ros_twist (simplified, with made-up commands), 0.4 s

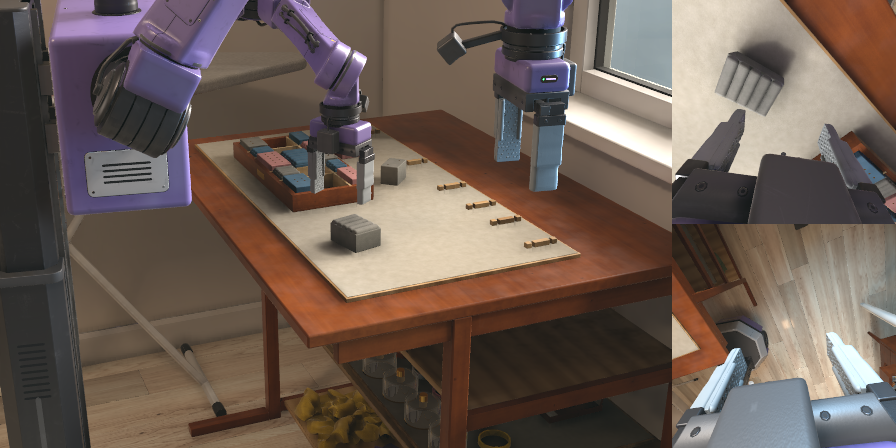R 476 -489 318, 0 0 -100, 0 -100 0, 94. L 397 99 85, 0 1 -100, -68 73 1, 86. Base. Camera 45 -1490 679, 20 91 -37, 98 -21 -1

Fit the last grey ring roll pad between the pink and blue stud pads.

right_twist: {linear: {x: 0.000, y: 0.000, z: 0.000}, angular: {x: 0.00, y: 0.00, z: 0.00}}
right_gripper: {position: 0.094}
left_twist: {linear: {x: 0.023, y: -0.092, z: -0.017}, angular: {x: 0.00, y: 0.00, z: -0.56}}
left_gripper: {position: 0.086}
cmd_vel: {linear: {x: 0.000, y: 0.000}, angular: {z: 0.000}}
